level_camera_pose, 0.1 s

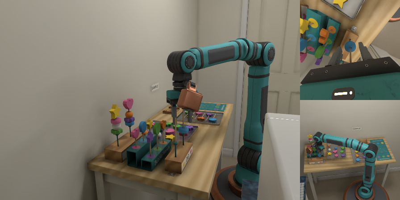R 117 270 771, 1 100 -3, 97 0 25, 52. Camera 413, -1 23 97, 100 4 0
R529567443501600497597500525052

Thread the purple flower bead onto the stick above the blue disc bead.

R531557451501600497600499499049
